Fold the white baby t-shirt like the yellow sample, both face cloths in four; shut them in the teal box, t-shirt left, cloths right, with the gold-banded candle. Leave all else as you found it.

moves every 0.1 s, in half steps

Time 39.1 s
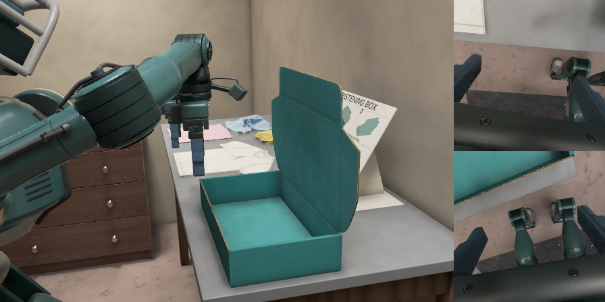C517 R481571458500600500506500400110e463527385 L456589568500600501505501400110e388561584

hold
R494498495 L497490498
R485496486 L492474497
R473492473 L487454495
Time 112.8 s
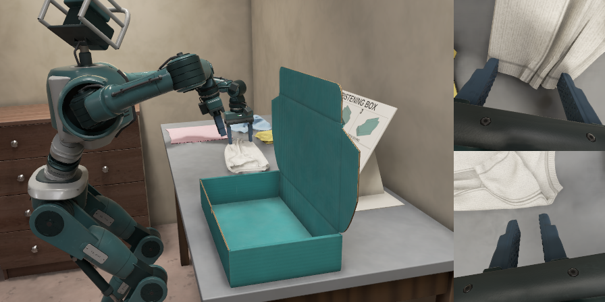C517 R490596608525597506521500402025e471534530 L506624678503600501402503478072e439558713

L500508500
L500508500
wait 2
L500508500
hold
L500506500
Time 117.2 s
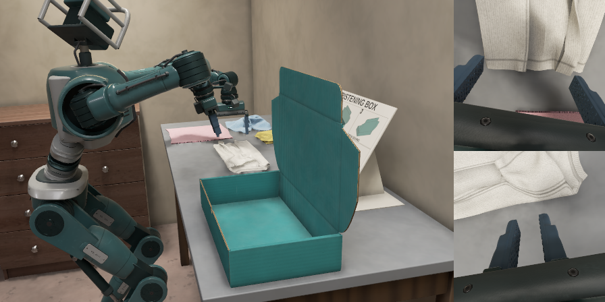C517 R486597619526596506522500402025e474534541 L498615677503600501400503499100e435554718

R492502529501502498500 L513486503503520500460
R490504538 L516488502501526498460
R491506541 L513494503500528500460
R491508541500500497500 L512500501503528500460
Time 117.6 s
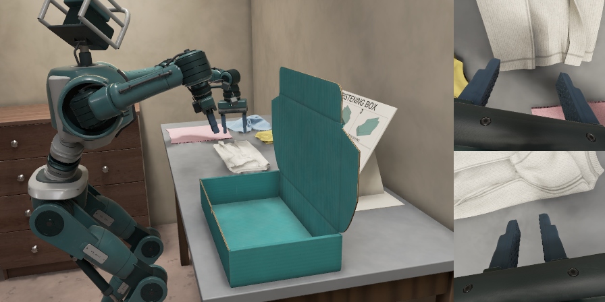C517 R484598627527596506521500402025e474534548 L501613677504600501402503517064e436553717

R491508541 L512500501503528500460
R492508542 L512500501501528498464
R492508542 L510500503501528498500
R491508541501500498500 L509500502503528500500
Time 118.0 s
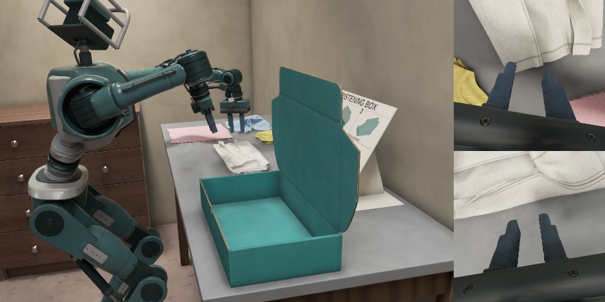C517 R482599635528596506521500402025e475534557 L503613678505600502407504537028e437554716

R491508541 L510500500503528500500
R492508539 L512500501503528500500
R492510539 L510500503501528498500e504492495
R492510539501500498500e494500541 L510500503501528498500e502494497
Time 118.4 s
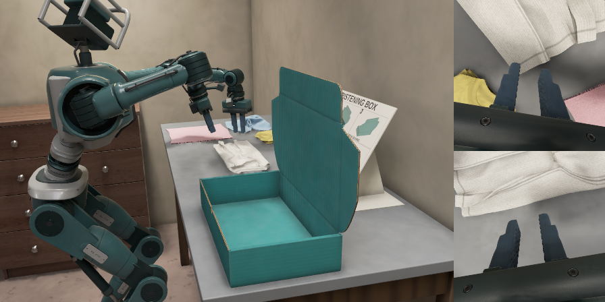C517 R480601644529596506521500402025e474536566 L505613678506600502417504555024e438554714

R492510539 L509500502501528498500
R493510538500500497500 L509500502503528500500
R493514538 L509500502504528498500
R496514538501500498500 L510500500504528498500
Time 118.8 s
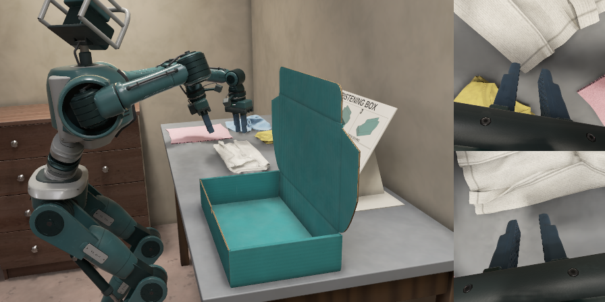C517 R479603651530595506521499402025e473537574 L507613678507600503428503569024e439554714

R498514539 L507500501501528498500
R499516537501498498500 L507500501501528498500
R500518538500498497500 L508500503503528500500
R503520538 L507500501503528500500
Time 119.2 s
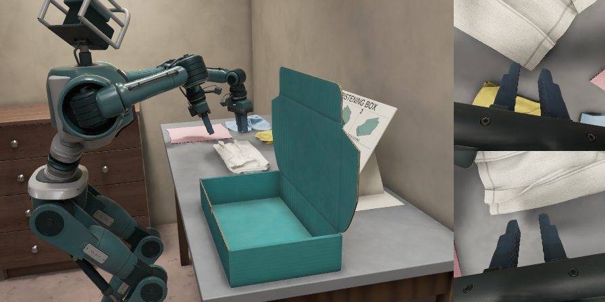C517 R478607660531595506522499402025e471539582 L509613679508600503446502584024e439554713

R504520537501500498500 L506500499503528500500
R506520535502500497500 L504504501503528500500
R507522536 L506508502503528500500
R507522536 L506514502503528500500
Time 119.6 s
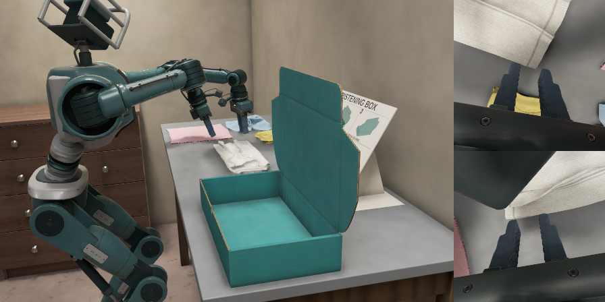C517 R479612667533594507521500402025e468543589 L510614679509600503464501593024e439555713

R507524536 L504518501502528497500e499500502
R508518529501500498500 L503516500502522497500e499498502
R504514521 L502510501503516500500e500504500
R503506510 L500506500e501504498
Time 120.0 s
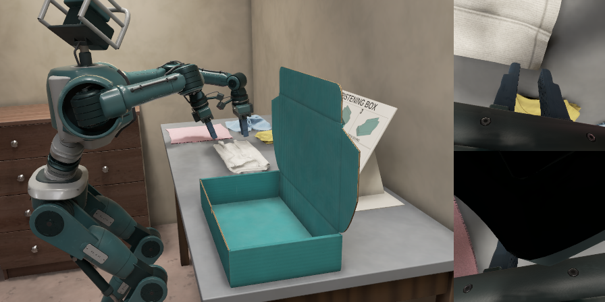C517 R480615673533594507521500402025e466547595 L511617679510599503478499598024e440555713

L500504500500502500500
R502500501
hold
hold
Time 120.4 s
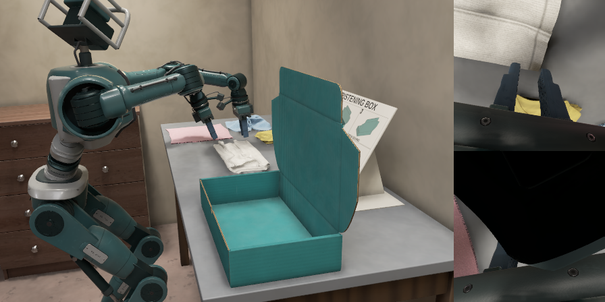C517 R481615673533594507521500402025e465547595 L511617679510599503478500598024e440556713

R500510500 L502508501
R500520500 L502514501
R503524500498500499500 L502520501
R503524500 L500518500
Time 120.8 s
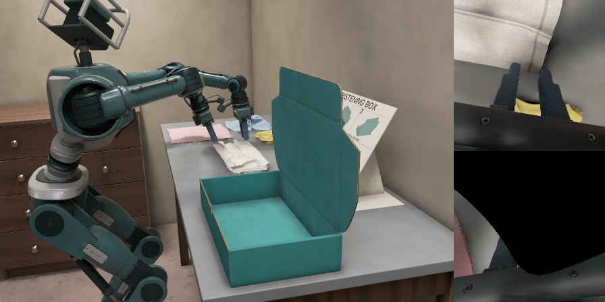C517 R481619673534594507521500402025e465549596 L511620679510599503478500598024e440557713

R503524500 L501520498
R501522498 L503518500
R500514500 L502512501499502502500
hold
